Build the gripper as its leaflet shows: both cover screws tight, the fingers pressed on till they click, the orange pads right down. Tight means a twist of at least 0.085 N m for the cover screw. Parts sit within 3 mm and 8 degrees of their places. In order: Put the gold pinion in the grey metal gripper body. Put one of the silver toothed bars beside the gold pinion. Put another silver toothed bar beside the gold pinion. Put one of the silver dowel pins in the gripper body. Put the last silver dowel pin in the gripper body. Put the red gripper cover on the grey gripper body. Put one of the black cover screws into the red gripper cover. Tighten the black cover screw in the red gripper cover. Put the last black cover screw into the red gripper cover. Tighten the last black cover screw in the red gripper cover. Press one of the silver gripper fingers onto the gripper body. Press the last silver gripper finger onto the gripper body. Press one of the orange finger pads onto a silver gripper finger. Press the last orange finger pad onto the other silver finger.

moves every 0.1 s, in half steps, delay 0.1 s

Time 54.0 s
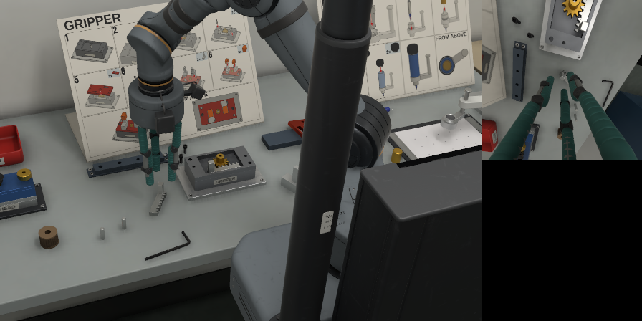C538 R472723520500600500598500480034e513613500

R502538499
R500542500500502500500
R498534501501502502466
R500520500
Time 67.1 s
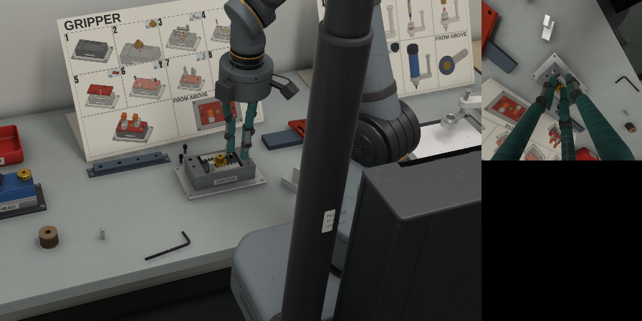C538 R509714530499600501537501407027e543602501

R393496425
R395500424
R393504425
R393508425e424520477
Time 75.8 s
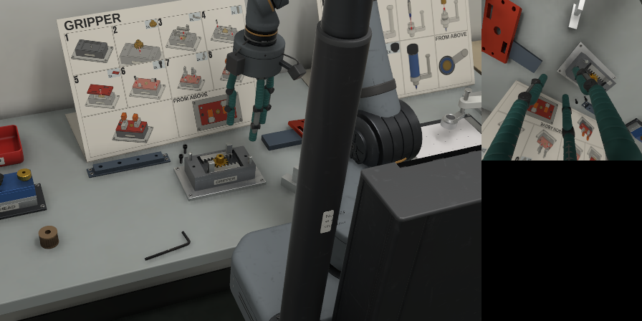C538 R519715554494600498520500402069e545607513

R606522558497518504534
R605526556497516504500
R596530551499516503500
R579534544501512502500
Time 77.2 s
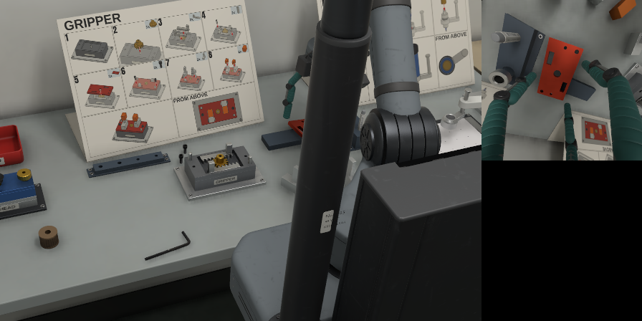C538 R552729572489599497502497400107e566618529

hold
R497514499
R496526497
R496526497
R496520497500500500460
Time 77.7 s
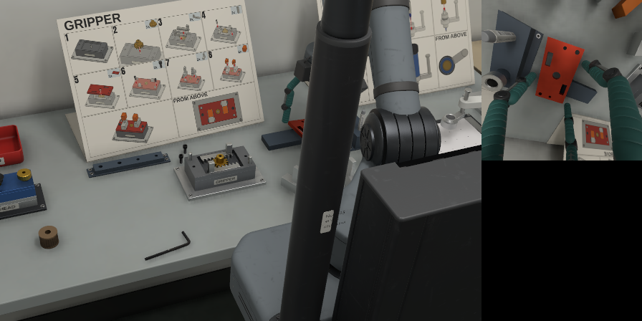C538 R551732571489599497502497400107e565619530

R497510499500500500460
R500504500500500500460
R500500500500500500460
R500500500500500500490
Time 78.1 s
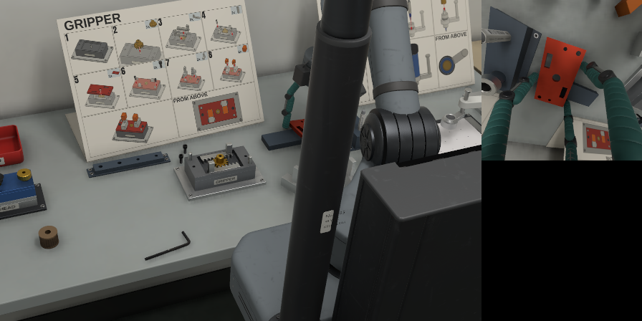C538 R551734571490599497502497400099e565620531

R500500500500500500490
R499498498500500500490
R494478496500496500500
R483454488503488501500
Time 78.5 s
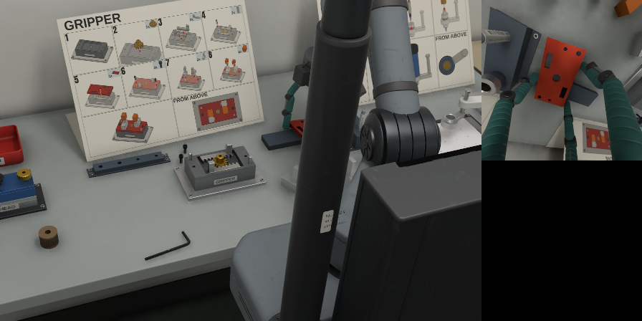C538 R551734571490599497502497400098e565620531

R457442467504468500500
R434444445506448499500
R419452435508436498500
R412464429508432498500
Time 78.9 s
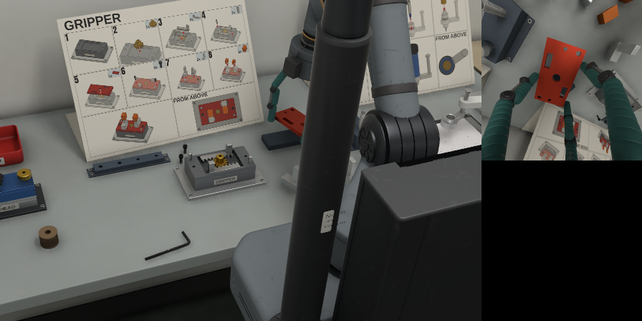C538 R540722563490600499530502405097e561612522

R410474428507428497500
R410480428509428496500
R409484426509428496500
R411488426508430494500
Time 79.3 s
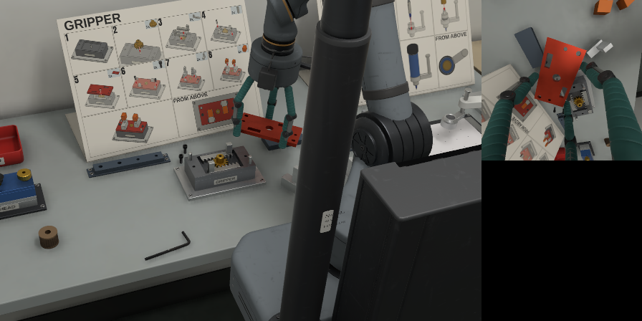C538 R521717548493600502575507434097e551605510

R416496432509434491500
R425502441510440493500
R443508456506456495500
R464514471503472496500
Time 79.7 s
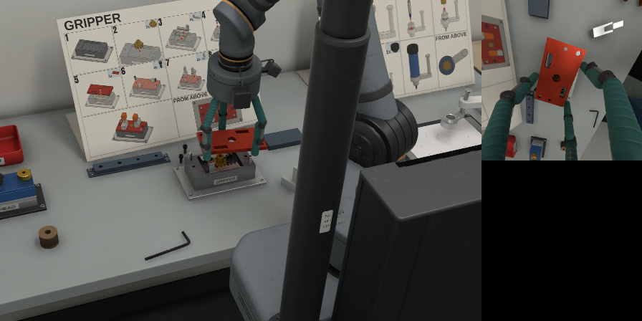C538 R504716534497600507597505476097e540603501

R482516486
R496512495500496500500
R502506499
hold
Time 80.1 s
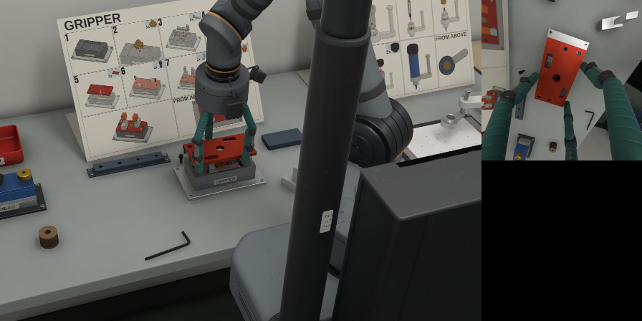C538 R500719531498600508599503485097e535604501

hold
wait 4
R498500501503500501500
hold
R499502503503500501500
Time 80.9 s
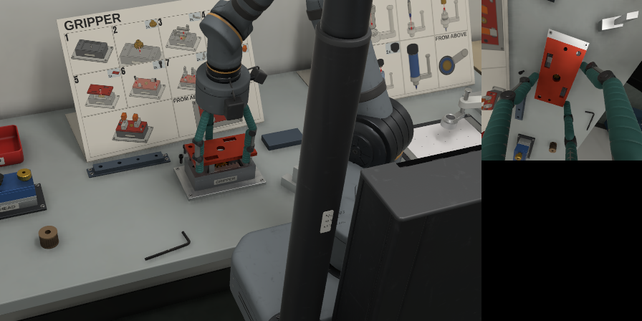C538 R500719531497600508599504485097e535604501

R501506502
R500510500
R500508500
R500508500
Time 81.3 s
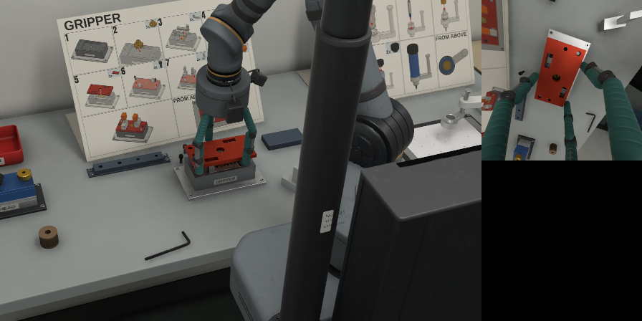C538 R500721531497600509599504485097e535605501

R500508500
R500510500
R500510500
R500508500
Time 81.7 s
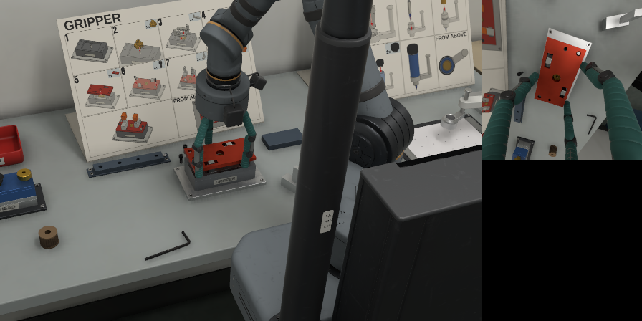C538 R500723531497600509599504485097e534606502

R500508500
R502510499
R502510499
R500508500
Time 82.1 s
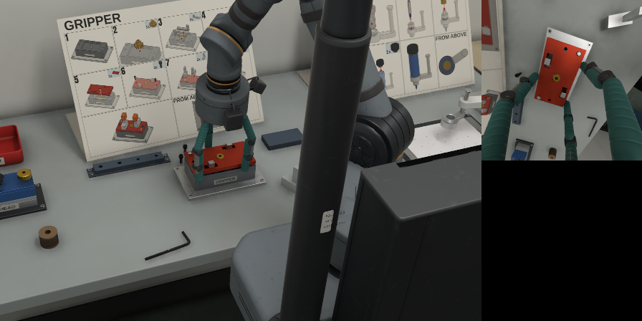C538 R500725531497600509599505485097e533606503

hold
hold
R500506500
R500506500501500497500
hold
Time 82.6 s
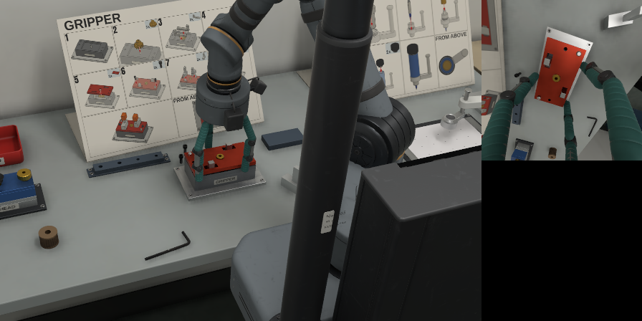C538 R500725531497600509599505485097e533607503

R500508500
R500512500503500496500
R500514500e492512502
R500516500
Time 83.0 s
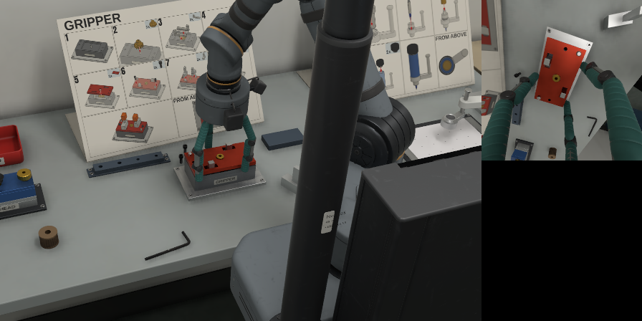C538 R500725531497600508599504485097e532607503

hold
hold
R500504500
R502492499
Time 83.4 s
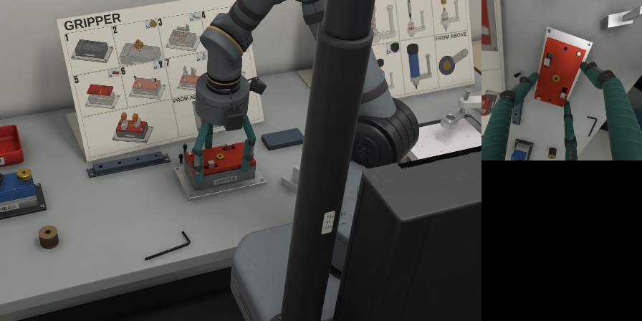C538 R500725531497600508599504485098e533607503

R500482500
R499474498
R500482500
hold
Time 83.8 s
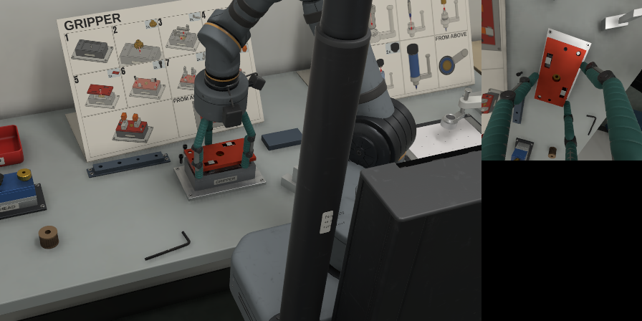C538 R500722531498600509599503485097e534606501

hold
hold
hold
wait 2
R500490500
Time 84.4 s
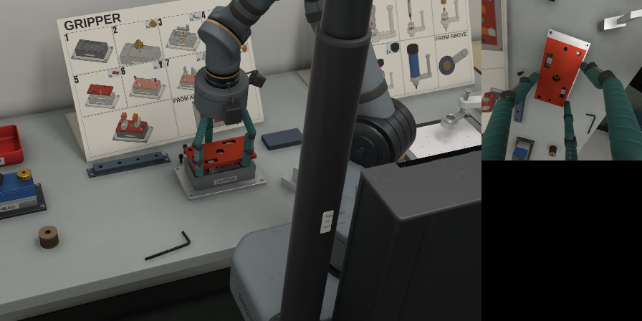C538 R500722531498600509599503485097e534606501

R500482500
R500486500
hold
hold
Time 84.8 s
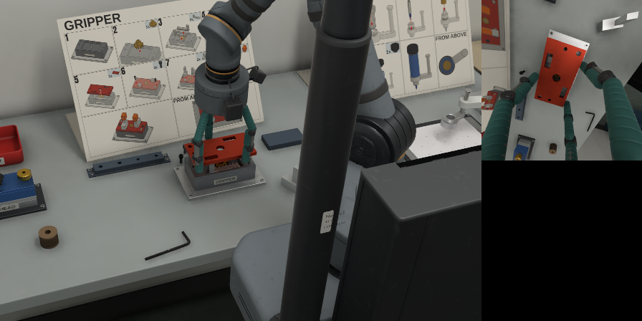C538 R500719531498600509599503485097e536605500

R500500500
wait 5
R500500500
R500502500498498501500
R500504500499498503500
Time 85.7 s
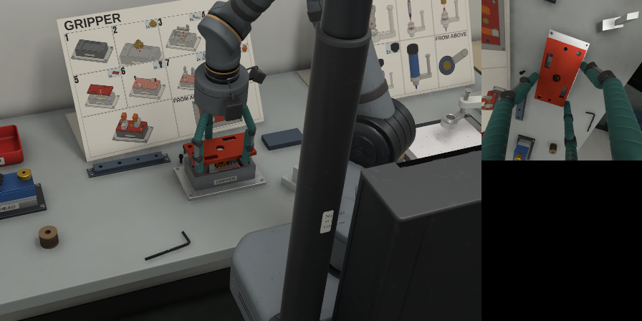C538 R500719531498600509599503485097e535605500

R500506500
R502508499
R500510500
R500510500
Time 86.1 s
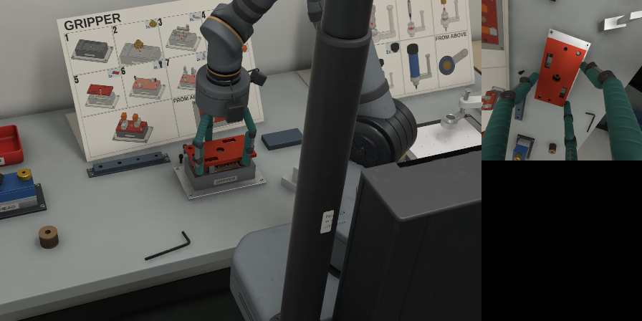C538 R500721531497600509599504486097e535605501

R500508500
R500508500
R500510500
R500510500
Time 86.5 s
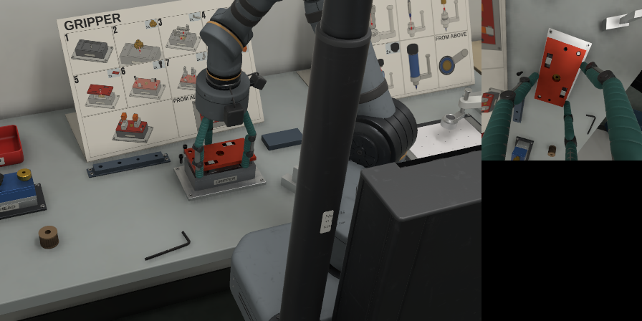C538 R500723531497600509599504486097e534606502

R500508500
R500508500
R500508500
R500508500
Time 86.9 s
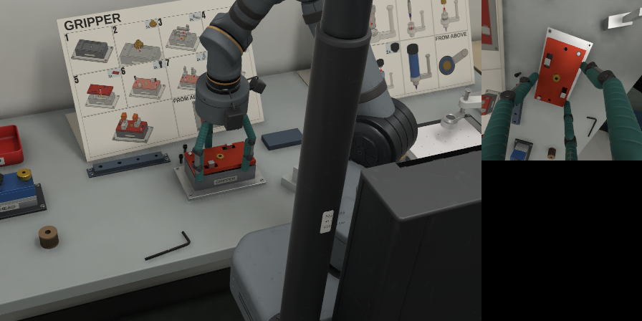C538 R500725531497600509599504486097e533607503

hold
hold
R500508500502500499510
R500506500502500499514
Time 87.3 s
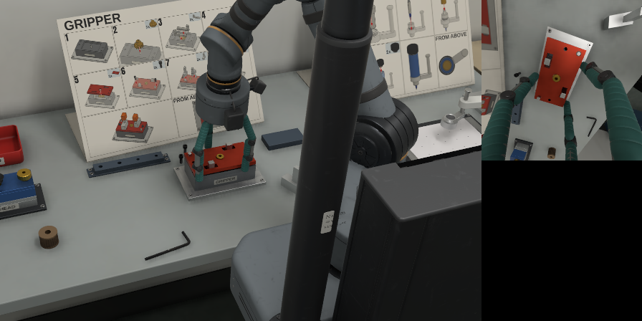C538 R500725531497600508599504486098e533607503

hold
hold
R502498499
hold
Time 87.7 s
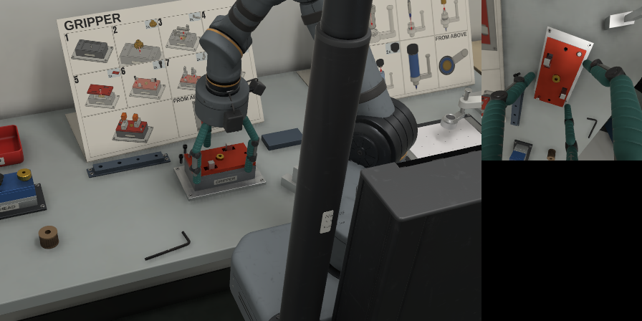C538 R500726531497600509599504486112e533607503

hold
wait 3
R500496500
R500478500
R496454502500500500460
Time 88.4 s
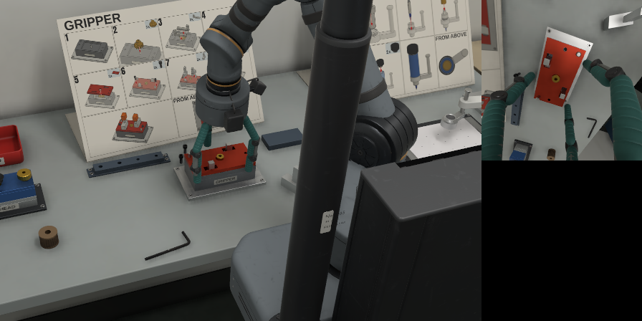C538 R500726531497600509599504486112e533607503

R482428513497492499460
R464420526496482495460
R439452548493468495460
R421498561490458494460
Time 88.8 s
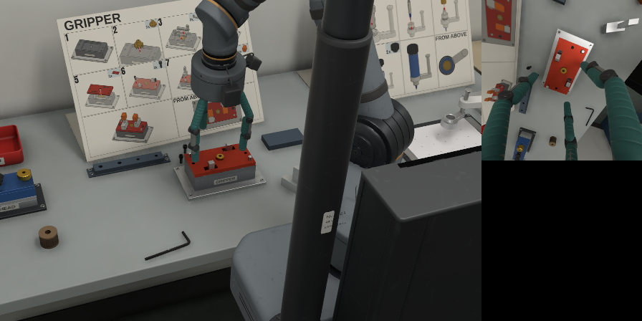C538 R497712534498600508600503492097e536604500

R428544557491460495460
R446570544494470496460
R470566526497484499460
R487552511501494502467
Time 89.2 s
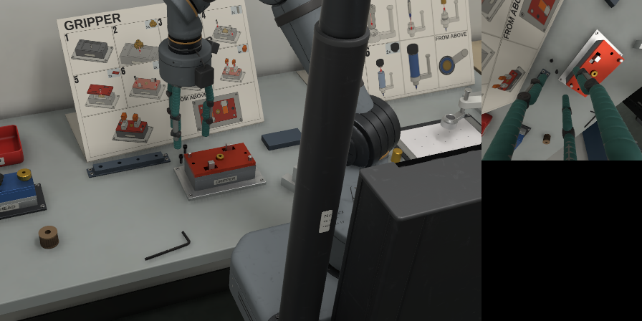C538 R482718545501600500598499519061e520614512

R497534504
R500518500
R498506501
hold
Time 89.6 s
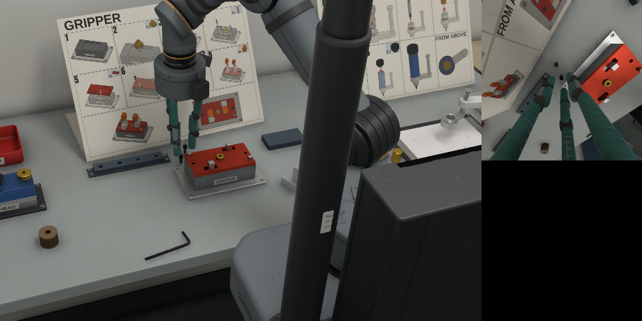C538 R481726547500600500598500522028e517619515

hold
hold
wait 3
R501514502
R501528502500498500500
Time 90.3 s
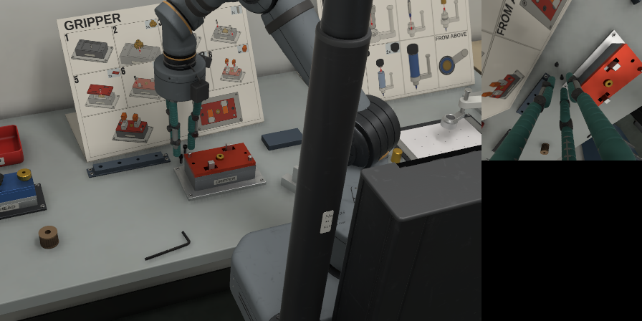C538 R480726547500600500598500521028e517619515

R502530499
R500524500500500500472
hold
R501504502
